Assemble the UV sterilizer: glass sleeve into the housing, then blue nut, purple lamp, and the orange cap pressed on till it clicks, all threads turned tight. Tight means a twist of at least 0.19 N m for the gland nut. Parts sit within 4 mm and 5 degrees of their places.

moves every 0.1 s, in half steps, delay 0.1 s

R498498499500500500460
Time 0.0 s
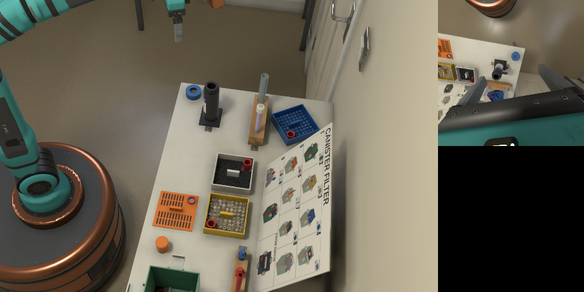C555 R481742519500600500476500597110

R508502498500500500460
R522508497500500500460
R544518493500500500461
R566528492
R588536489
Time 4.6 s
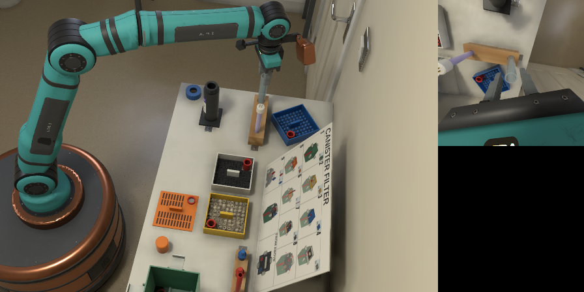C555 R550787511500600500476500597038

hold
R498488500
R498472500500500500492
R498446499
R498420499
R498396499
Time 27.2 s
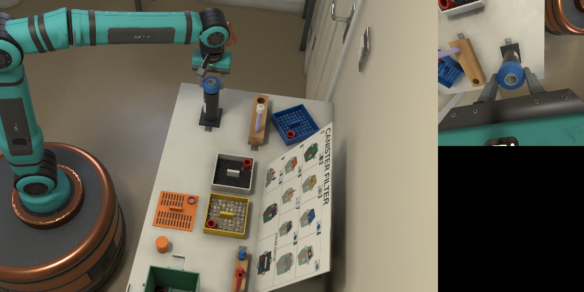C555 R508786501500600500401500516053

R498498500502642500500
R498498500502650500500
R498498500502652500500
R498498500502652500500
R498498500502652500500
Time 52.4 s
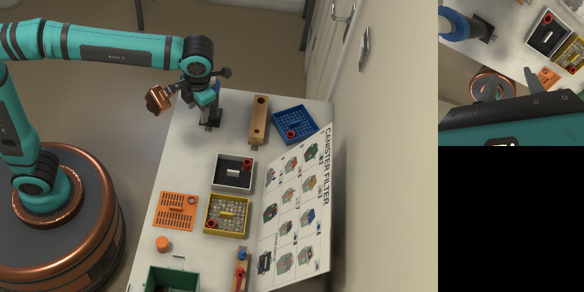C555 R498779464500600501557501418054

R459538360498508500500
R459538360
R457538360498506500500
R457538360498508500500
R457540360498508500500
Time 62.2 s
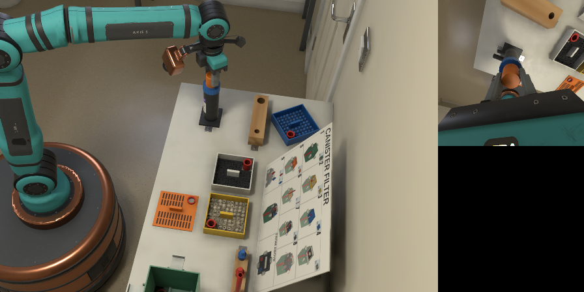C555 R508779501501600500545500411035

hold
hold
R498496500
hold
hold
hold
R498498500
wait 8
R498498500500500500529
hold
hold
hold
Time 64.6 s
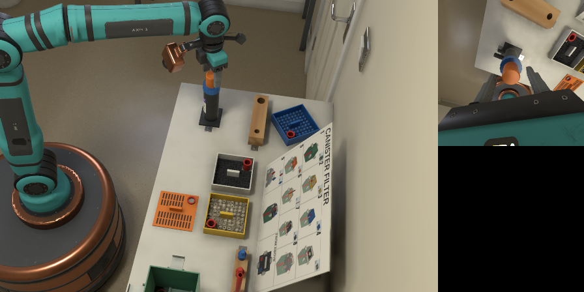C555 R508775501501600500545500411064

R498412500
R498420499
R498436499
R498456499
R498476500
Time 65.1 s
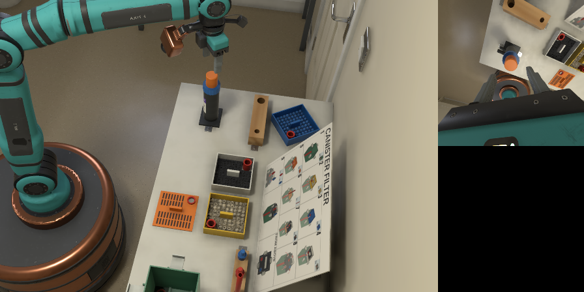C555 R508760501501600500545500411064

R498488500
hold
hold
hold
hold
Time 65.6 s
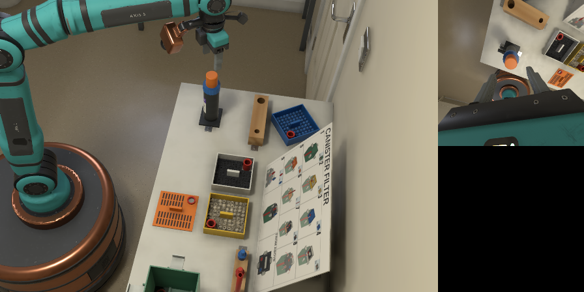C555 R508758501501600500545500411064

hold
hold
hold
hold
hold
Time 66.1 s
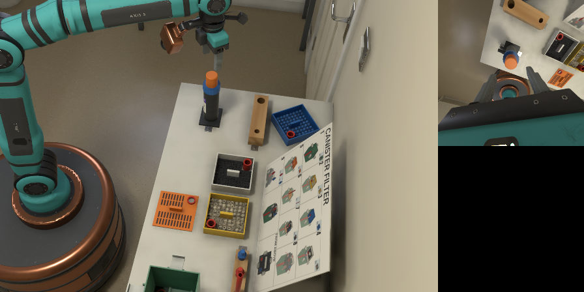C555 R508758501501600500545500411064

done
